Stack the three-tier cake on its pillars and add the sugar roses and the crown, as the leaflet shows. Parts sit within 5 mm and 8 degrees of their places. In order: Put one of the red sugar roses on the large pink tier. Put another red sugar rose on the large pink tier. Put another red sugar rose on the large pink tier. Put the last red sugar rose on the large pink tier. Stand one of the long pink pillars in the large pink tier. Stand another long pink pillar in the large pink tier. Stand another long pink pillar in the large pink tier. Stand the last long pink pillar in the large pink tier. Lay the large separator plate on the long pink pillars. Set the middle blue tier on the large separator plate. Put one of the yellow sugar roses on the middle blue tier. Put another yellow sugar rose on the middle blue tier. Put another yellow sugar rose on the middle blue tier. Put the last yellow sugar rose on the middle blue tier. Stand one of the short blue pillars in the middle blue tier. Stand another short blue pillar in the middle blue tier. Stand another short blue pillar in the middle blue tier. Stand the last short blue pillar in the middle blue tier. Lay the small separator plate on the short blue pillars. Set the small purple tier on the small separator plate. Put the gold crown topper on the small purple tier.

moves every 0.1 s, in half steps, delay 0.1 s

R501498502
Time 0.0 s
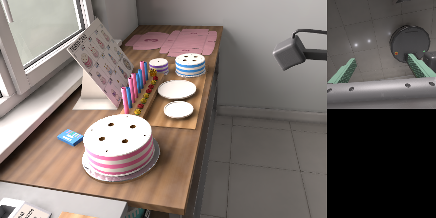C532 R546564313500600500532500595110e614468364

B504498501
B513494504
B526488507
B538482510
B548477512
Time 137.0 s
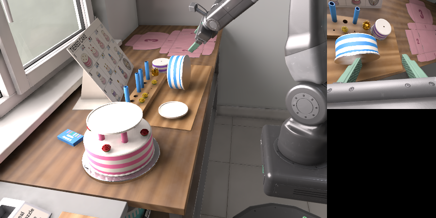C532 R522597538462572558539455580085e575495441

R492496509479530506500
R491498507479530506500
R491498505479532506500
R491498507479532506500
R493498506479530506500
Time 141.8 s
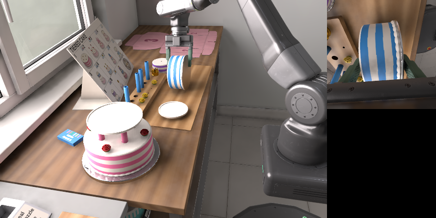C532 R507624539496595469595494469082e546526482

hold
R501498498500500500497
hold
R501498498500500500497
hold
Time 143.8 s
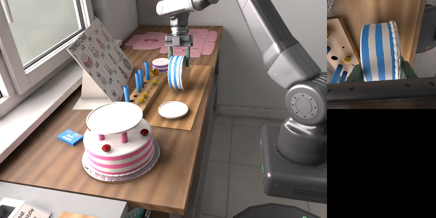C532 R507624539496595469595494470062e546526482

R501498498500500500497
R501498498502502499497
R501498498502500501497
R501498498501500502497
R502498499501500502497
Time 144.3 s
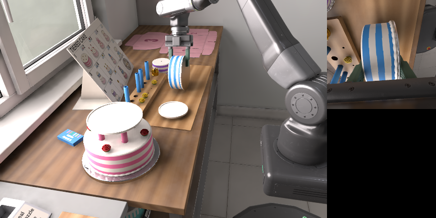C532 R507624539496595469595494469059e546526482

R499498498501500502497
R499498498501500502497
R499498498500500500497
R501498498501500502497
R501498498501500502497
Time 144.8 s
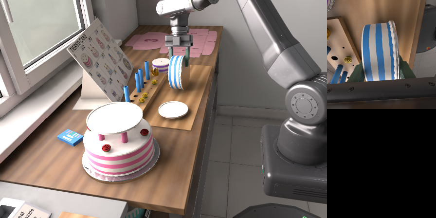C532 R507624539497595469595493469057e546526482

R501498498501500502497
R501498498501500502497
R501498498502500501497
R501498498501500502497
R503498495503500503497
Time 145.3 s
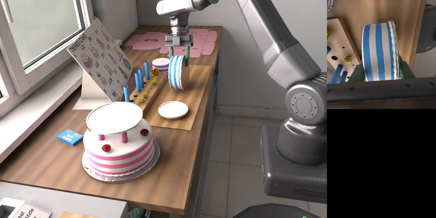C532 R507624539496595469595494469056e546526482

R506496492509500508497
R511494487513500511497
R512494484516500514497
R514494484517502516497
R515494481519502517500
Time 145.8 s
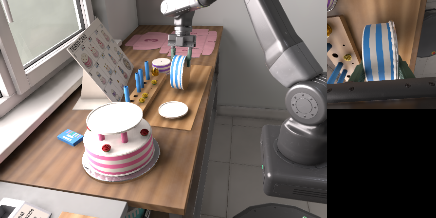C532 R509623536488597479595505469056e552518475

R517494479521502517497
R518492476521502517500
R518492476522502519500
R520488476522504521497
R522488475523506523500
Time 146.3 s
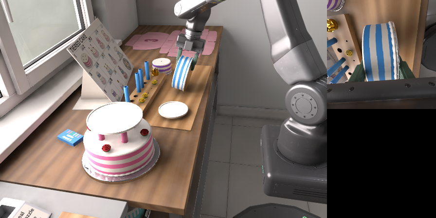C532 R513623532473596497592525470056e559509466

R523490477521506523497
R526494480517504524497
R529498485514502527500
R530500487511500530500
R530502489509500531500
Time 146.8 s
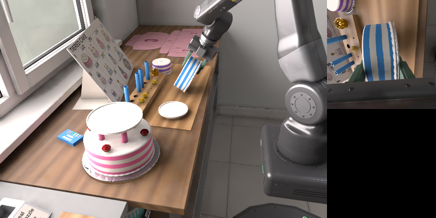C532 R519623527452587516582550473056e568502458

R528502490509500531500
R526504488511500530500
R526506488511500530500
R524508489509498531500
R523508492509498533500
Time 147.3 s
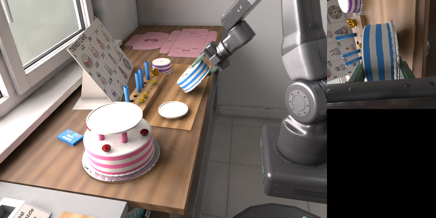C532 R527626524429566524563575479056e579504468

R523508492511500532500
R521508492511500532500
R519508493509500531500
R517510493509500531500
R516512491510498528500
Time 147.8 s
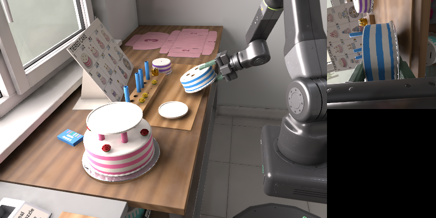C532 R532629522414542528540591487056e588514485

R515512494510500526500
R513510494510500526500
R511510495508500527500
R509512495507500525500
R507510496507500523500
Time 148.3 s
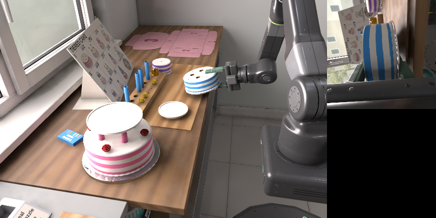C532 R535633521407520530519598494056e594526498

R507510494506500521500
R505508496507500519500
R505506496507500517500
R503504497504500513500
hold
